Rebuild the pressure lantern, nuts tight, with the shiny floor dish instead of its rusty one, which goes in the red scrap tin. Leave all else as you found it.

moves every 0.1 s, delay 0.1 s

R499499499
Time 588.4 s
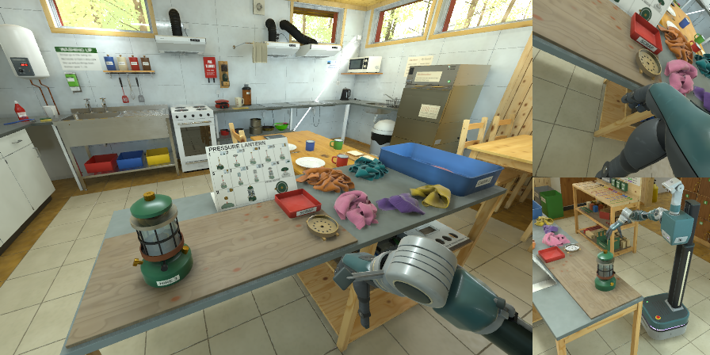C525 R545611329499600499488501599096t515488623i521606624m504606625r487607622l472604602e612594263 E493526

Rm500498500
Ri498500500m500481499r500489501l500498501
Ri496500500m500456485r500458494l502476507
Ri495500500m502444462r502436467l506446496
Rm502458456r503448447l507438468
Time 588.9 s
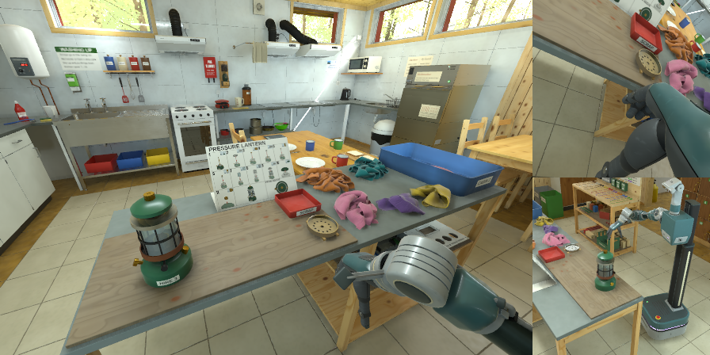C525 R545611329499600499488501599086t515488623i518605624m504573618r487578620l473590608e612594263 E493526

Ri498500500m502482468r502476456l504462454
Rm501496486l502488462
Rm500499494l500500484
Ri500499500m500500496r500501495l501500494
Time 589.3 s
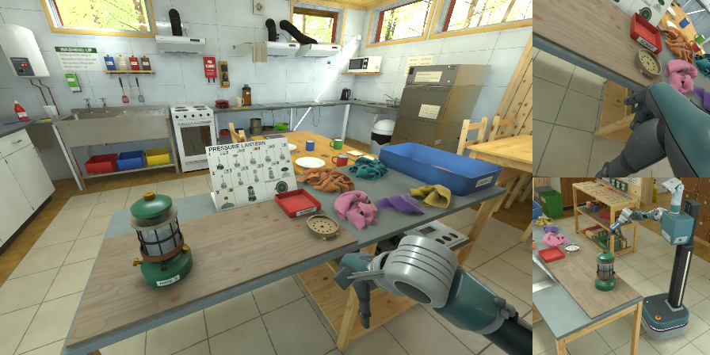C525 R545611329499600499488501599072t515488623i516605624m506544578r490540571l478539563e612594263 E493526

R499492499t500506501i499494501m500500497
R499481499t500511501i499489501
R499465499t500512501i500485501r500500499
R498451499t500513500i500486500
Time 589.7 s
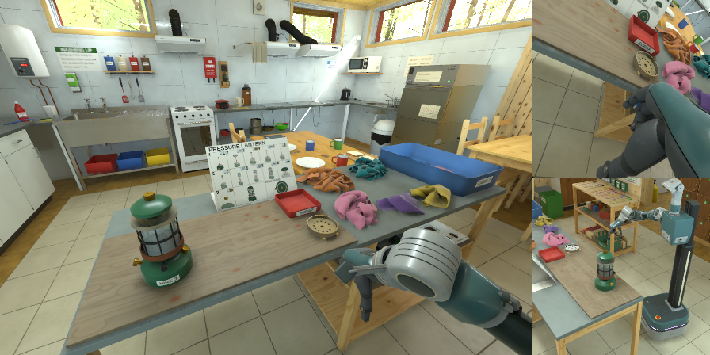C525 R545606329499600499488501599059t515496624i515596625m506544575r490541566l479539559e611593264 E493526

R498441499t500513500i500487500e496474529
R498438499t500513500i500488500e493471532
R500439498t500513500i500488500e492468529
R499442498t500511500i500495500e494463523
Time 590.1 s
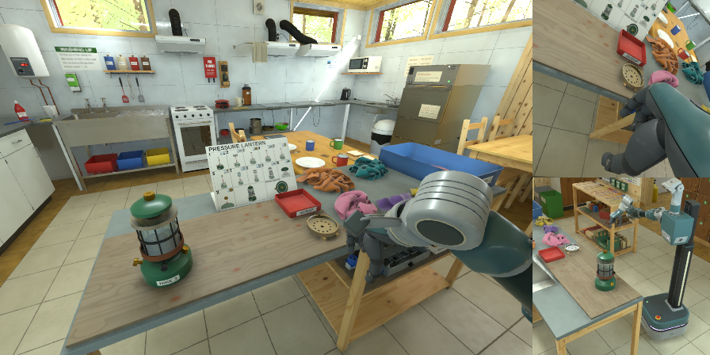C525 R545585329499600499488500599038t515509624i515581625m506544575r490540566l479539559e609585277 E493526

R499451498t500508500i500495500e498462514
R499464499t500510499i501487498m500500499r500500499e501471506
R499479499t500499500i500498500e502483501
R499490499t500504499i500495499
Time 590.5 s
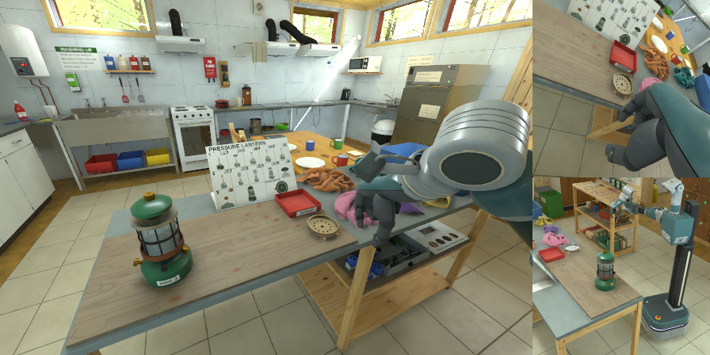C525 R545564329500600499487501599018t515523624i516568625m506544574r490540566l479539559e606571284 E493526

Rt500498500i499505501m500500501
hold
hold
hold
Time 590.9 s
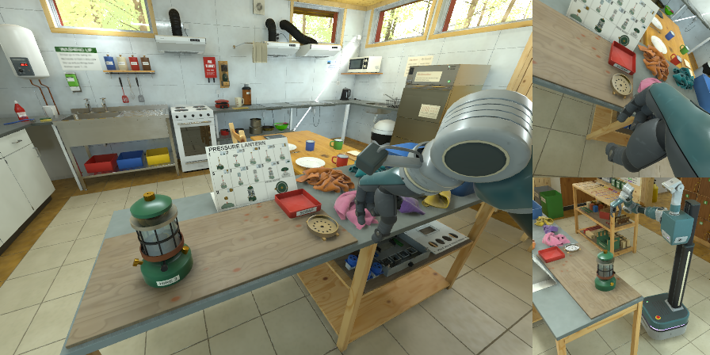C525 R545563329500600499488501599021t515522624i515572625m506544575r490540566l479539559e606569285 E493526

hold
R498499498
hold
R498499498
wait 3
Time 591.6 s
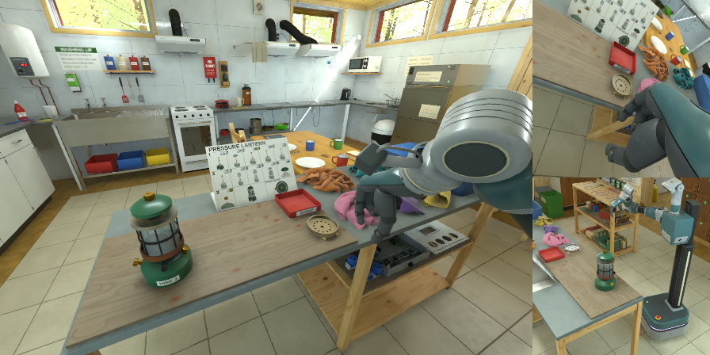C525 R544563329500600499488501599021t515522624i515572625m506544575r490540566l479539559e606569285 E493526

R499495499e501496498
R499488499e502488497
R498480499e502481497
R499474498e501477499
R499470498e499476501
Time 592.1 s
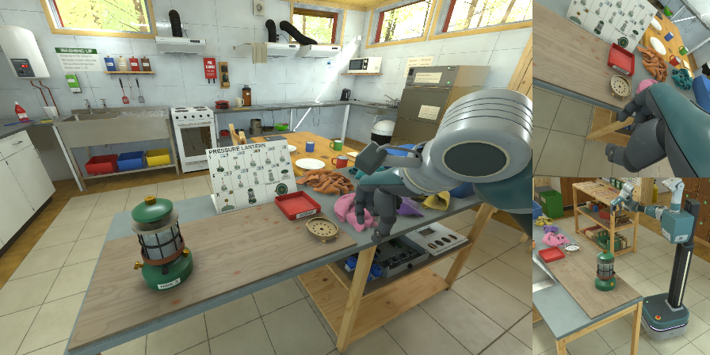C525 R544563329500600499488501599021t515522624i515572625m506544575r490540566l479539559e606568285 E493526

R499473499e500476500
R498477499e501478498
R499478499e502479497
R499476499e501477497
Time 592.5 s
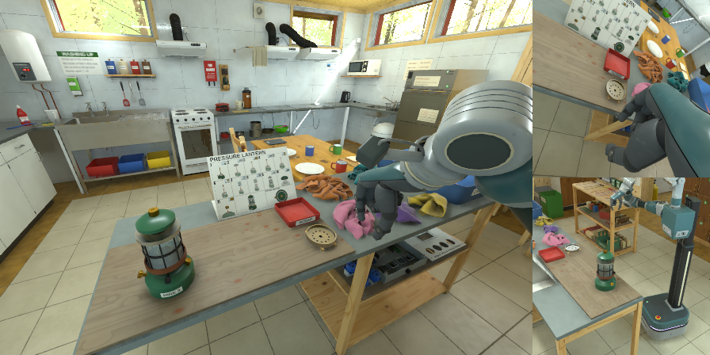C525 R544561329500600499487501599021t515522624i515572625m506544575r490540566l479539559e606566286 E493526

R499476499e502477497
R499481498e504479494
R499489498e504487494
hold
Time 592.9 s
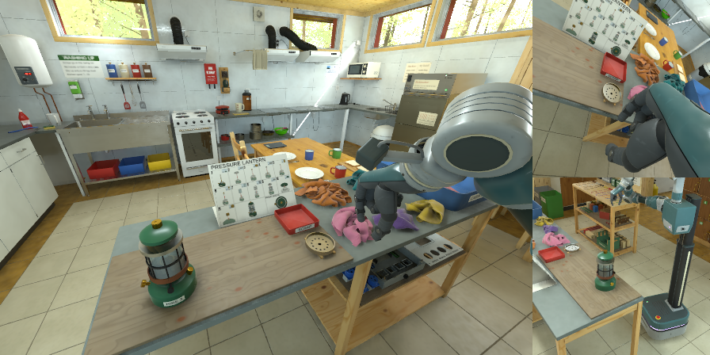C525 R544562329500600499487501599021t515522624i515572625m506544575r490540566l479539559e606567285 E493526

hold
hold
hold
hold
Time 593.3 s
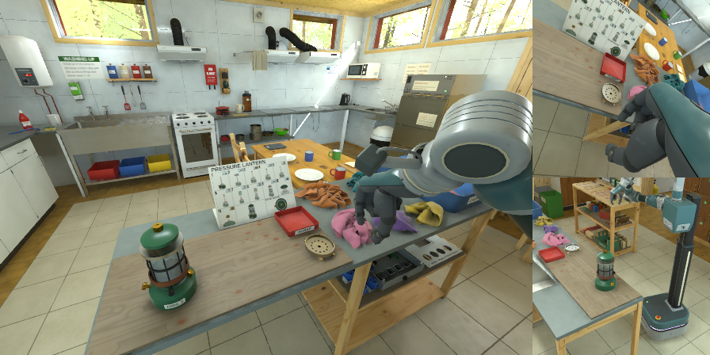C525 R544563329500600499488501599021t515522624i515572625m506544575r490540566l479539559e606569285 E493526

R498499499
R497499501501500501500
R495499504502499501500
R492498507503498502500
R489497511504498502500e500500501
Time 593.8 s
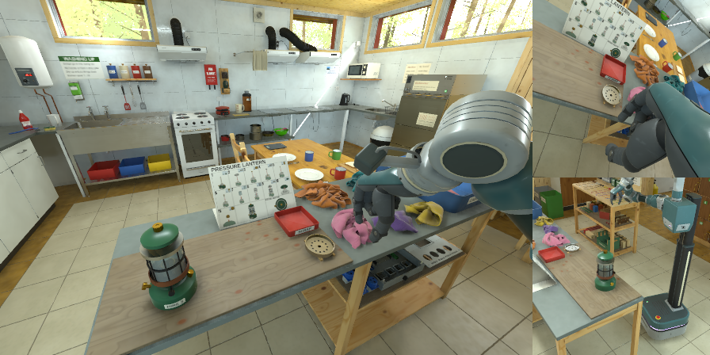C525 R543563330499600500487499599021t515521624i515572625m506544575r490540566l479539559e606569285 E493526

R486497515505497503500e500500501
R484496518507496504500e498501502
R481495521508496505500e498503503
R479494524509495505500e497501504
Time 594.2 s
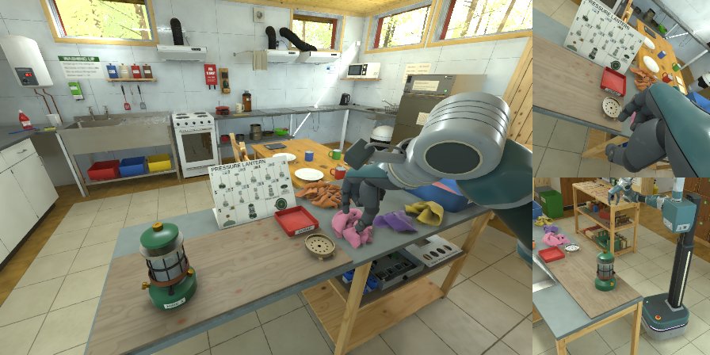C525 R538562336494600507483492598021t515521624i515572625m506544575r490540566l479539559e604569287 E493526

R477493526511494506500e495502505
R475491529512494507500e496503505
R473490530513494507500e496501505
R471487532515493507500e495500506
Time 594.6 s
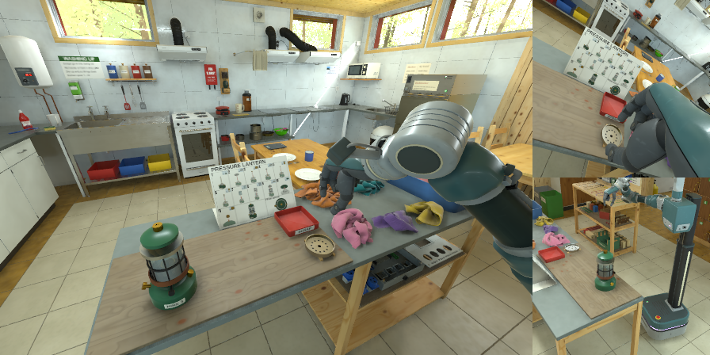C525 R529559348485597520477477594022t515521624i515572625m506544575r490540566l479539559e602569290 E493526

R469485532516492507500e491501509
R468485532517492506500e490502510
R467484532519491506500e491502509
R466484530520491506500e492501508
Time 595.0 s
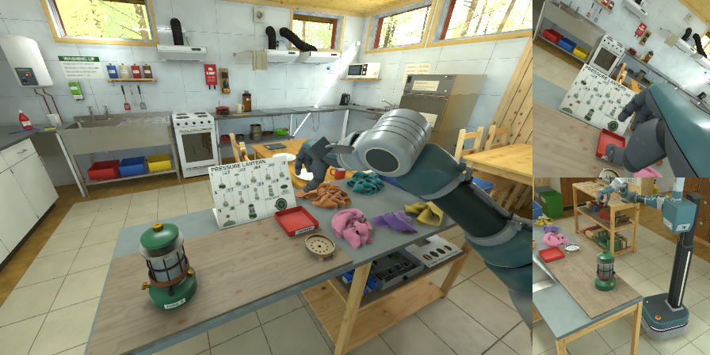C525 R516554362473589537470456585022t515521624i515572625m506544575r490540566l479539559e598569294 E493526

R464483527521490505500e489500510
R463483524523489504500e490500509
R461484521524488503500e487500511
R460486517525487502500e488501510
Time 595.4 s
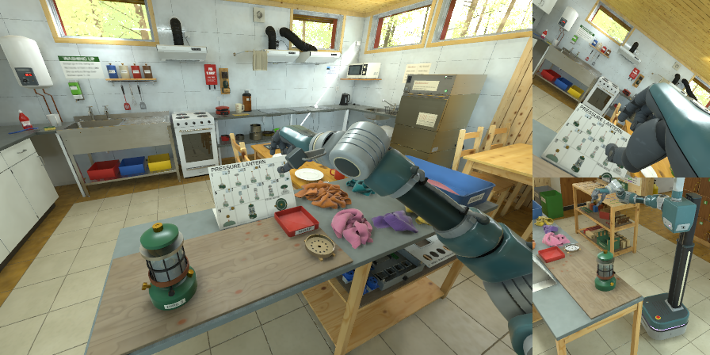C525 R502547375461573556463432564022t515521624i515572625m506544575r490540566l479539559e593569298 E493526

R459488511525486501500e486499511
R458490505526484499500e487498510
R458495499526483498500e485498511
R457499493526482497500e484499511
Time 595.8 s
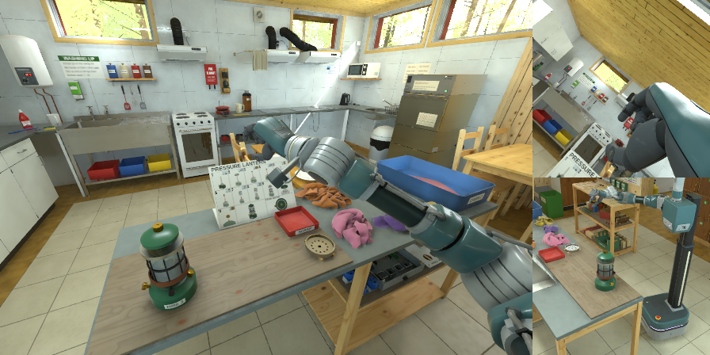C525 R485541381448551568454416528022t515521624i515572625m506544575r490540566l479539559e588568303 E493526

R457504486526481496500
R459509480525480495500
R461516475525478494500
R464521470524476493500
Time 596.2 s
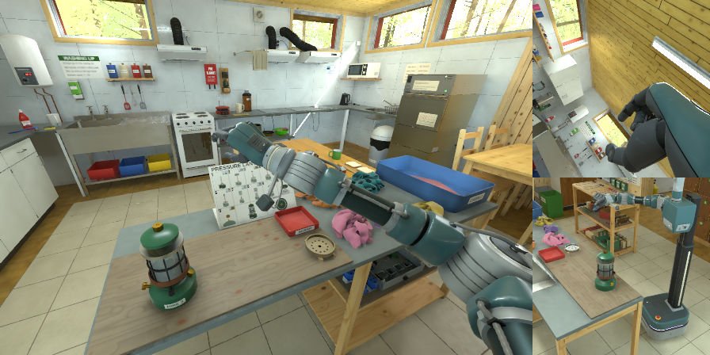C525 R468542376432529567448416484022t515521624i515572625m506544575r490540566l479539559e581566307 E493526

R466526466522475492500
R470528462521474490500e480496511
R473529460519472488500e477490510
R478530459517471485500e475480510
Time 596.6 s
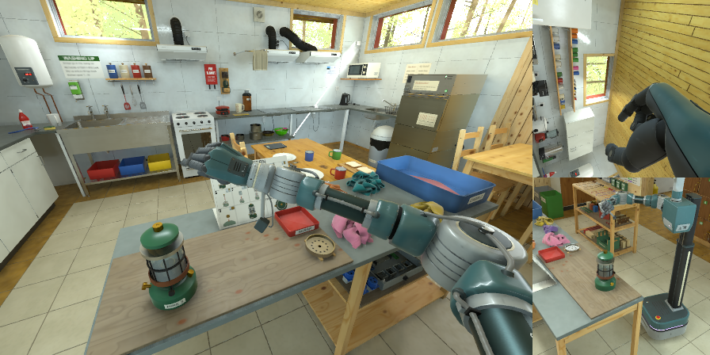C525 R453551362414518548453434441022t515521624i515572625m506544575r490540566l479539559e574563311 E493526

R485527461515471481500e474469508
R494527464513472478500e472462506
R504527471512474475500e472461503
R513523478511476473500e472460500
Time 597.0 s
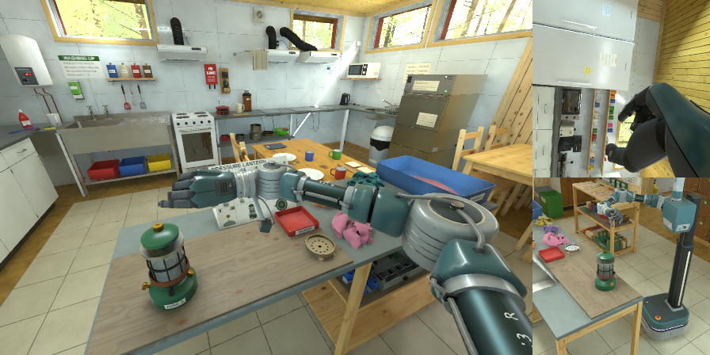C525 R447564346407533516470460413022t515521624i515572625m506544575r490540566l479539559e564552314 E493526

R521520484509479471500e472461498
R528515490508482471500e473462495
R533510495507484471500e474466493
R537503499507487471500e476469492
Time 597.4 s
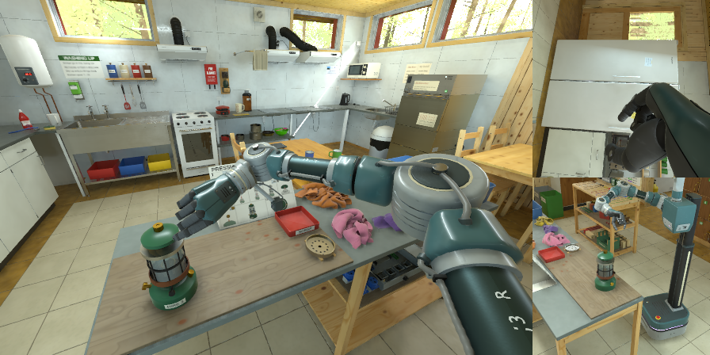C525 R457574338424565497488481402022t515521624i515572625m506544575r490540566l479539559e554536313 E493526

R538497501506490471500e478472491
R537491503506493473500e480474490
R535487503505494475500e481477490
R533484503504496477500e483480490
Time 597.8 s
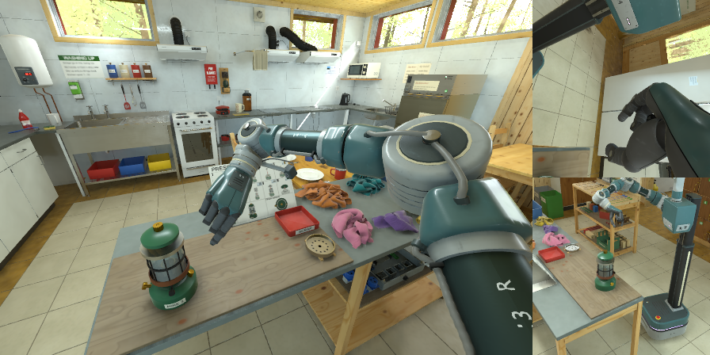C525 R472575339452587494498492400022t515521624i515572625m506544575r490540566l479539559e547524309 E493526

R530483502503498479500e485483491
R526482501503499481500e487486492
R522483500502499484500e488489493
R517485500502499487500
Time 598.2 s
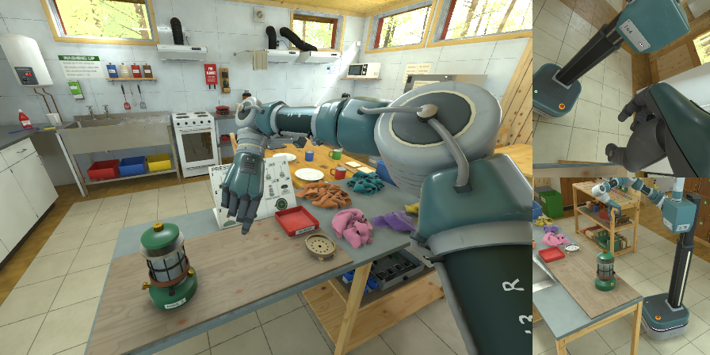C525 R488569341484599498502498400022t515521624i515572625m506544575r490540566l479539559e542516305 E493526

R513488500502500490500
R509491499501500493500
R505495498500500496500
hold
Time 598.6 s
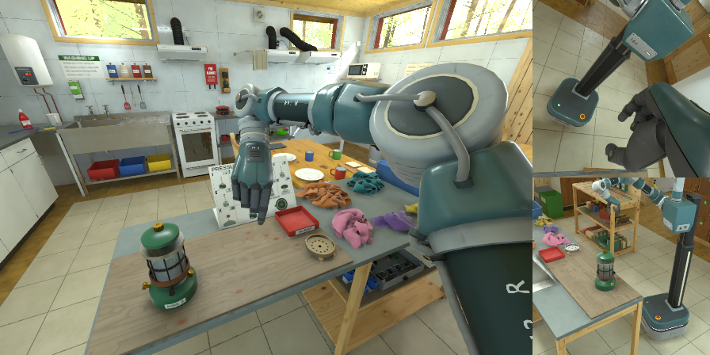C525 R495564342498600500502500400022t515521624i515572625m506544575r490540566l479539559e539512303 E493526

hold
hold
B502502502
B509506508
B519513518
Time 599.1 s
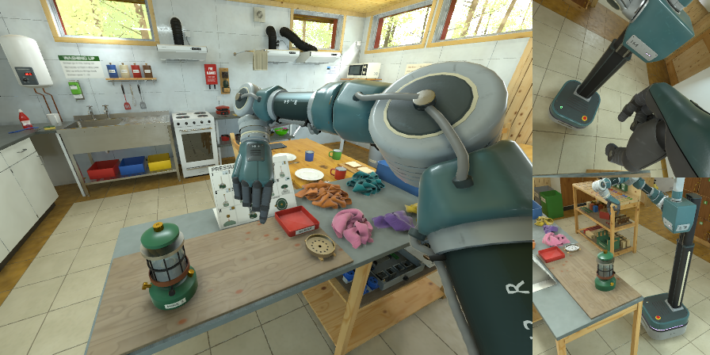C525 R496563342500600500502500400022t515521624i515572625m506544575r490540566l479539559e539512303 E493526

B529520527
B537527535
B543531540
R499499499 B546534544
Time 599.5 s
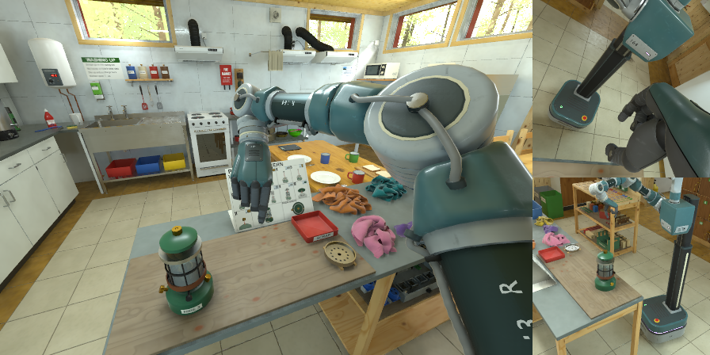C525 R495563343500600500502500400022t515521624i515572625m506544575r490540566l479539559e537513303 E493526

B547534545
B545533544
B542530540
B536526534
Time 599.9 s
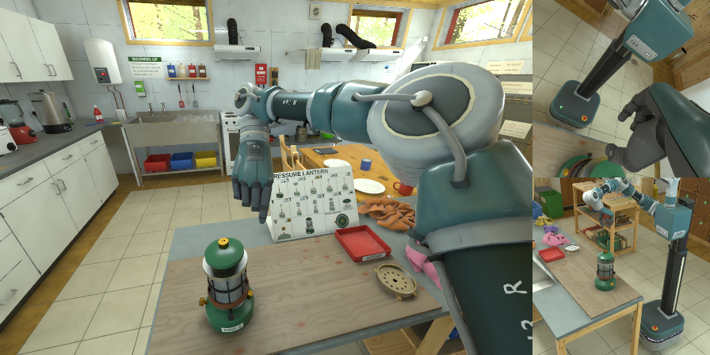C525 R496563342500600499502499400022t515521624i515572625m506544575r490540566l479539559e539512302 E493526

B528521527
B519514518
B509506509
hold
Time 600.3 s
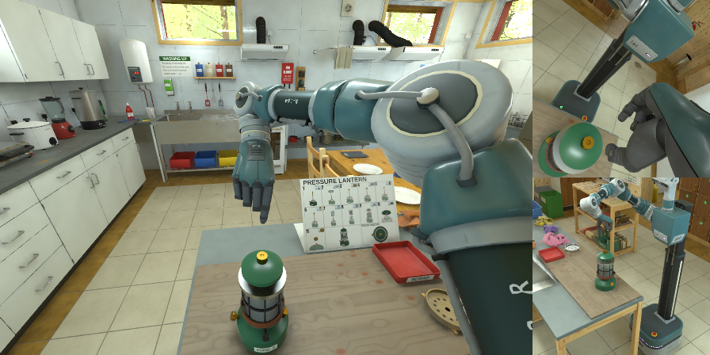C526 R496563341500600499502499400022t515521624i515572625m506544575r490540566l479539559e539512302 E493526

hold
hold
hold
hold
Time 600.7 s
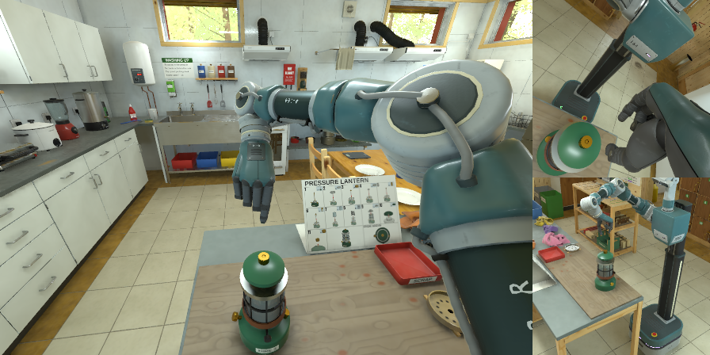C525 R496563342500600500502500400022t515521624i515572625m506544575r490540566l479539559e539512302 E493526

hold
hold
hold
hold
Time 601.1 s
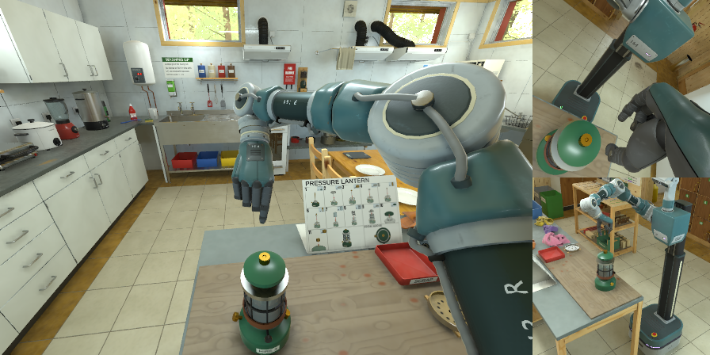C525 R496563342500600499502499400022t515521624i515572625m506544575r490540566l479539559e539512302 E493526

hold
E497506
E485526
E468555
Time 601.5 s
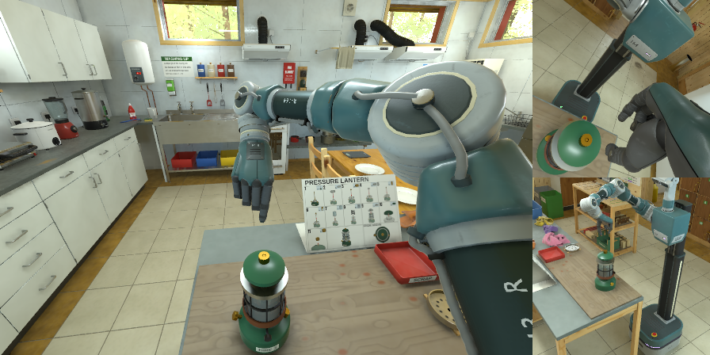C526 R495563342500600500503500400022t515521624i515572625m506544575r490540566l479539559e538512303 E493526

E454579
E451583
E463563
hold
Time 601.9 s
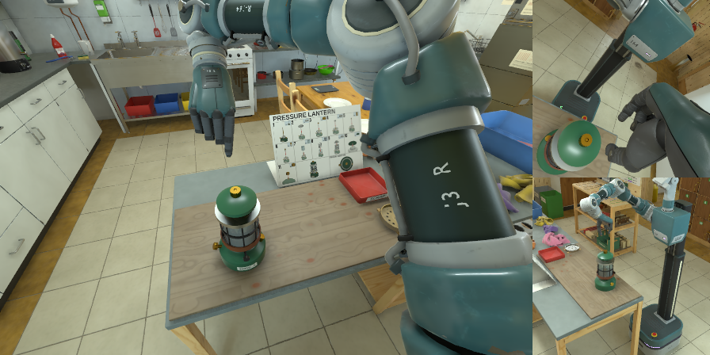C543 R475556342500600500520500402022t515521624i515572625m506544575r490540566l479539559e525506311 E483543

hold
hold
hold
hold
hold
